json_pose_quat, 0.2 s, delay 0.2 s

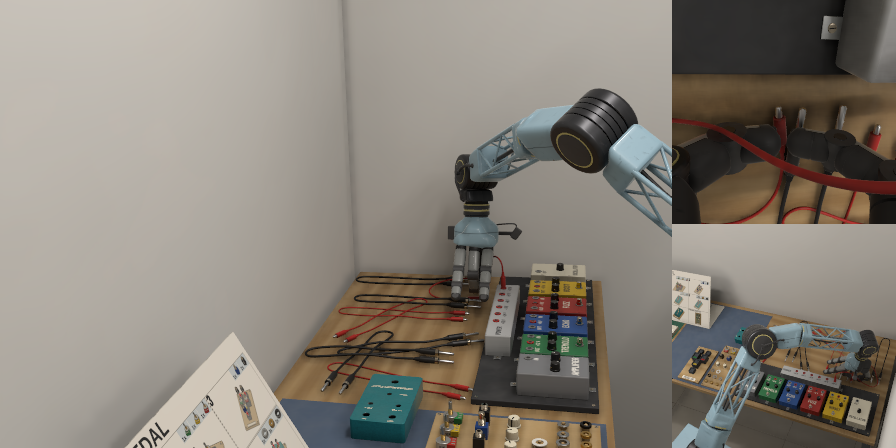R 740 -313 23, -3 18 -98, -16 97 19, 3, tips 0 -15 158, 30 124 157, 0 12 160, -30 125 157. Base. Camera 241 1500 722, 41 -87 -27, -91 -41 -5
{"arm": {"position": [0.740, -0.313, 0.023], "rotation": [0.009, 0.080, -0.992, -0.092], "gripper": 0.003, "thumb": [0.000, -0.015, 0.158], "index": [0.030, 0.124, 0.157], "middle": [0.000, 0.012, 0.160], "ring": [-0.030, 0.125, 0.157]}, "base": [0.000, 0.000, 0.000]}

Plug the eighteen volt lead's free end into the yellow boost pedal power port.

{"arm": {"position": [0.739, -0.313, 0.012], "rotation": [0.008, 0.062, -0.993, -0.096], "gripper": 0.004, "index": [0.030, 0.125, 0.157], "ring": [-0.030, 0.124, 0.157]}}
